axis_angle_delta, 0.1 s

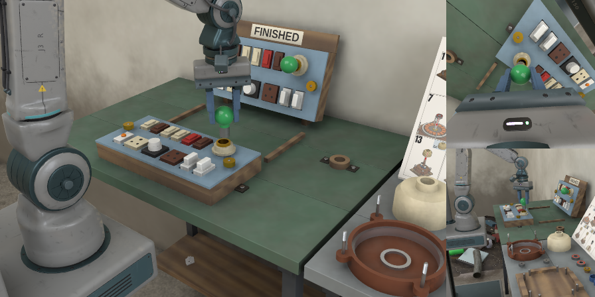R 410 -108 129, 0 0 -100, -71 70 0, 39. Camera -325 -735 565, 67 58 -47, 64 -77 -4

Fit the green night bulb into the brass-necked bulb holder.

position: -0.3 0.3 -0.6; rotation: 0.96 0.26 -0.13 0.1; gripper: 3.1
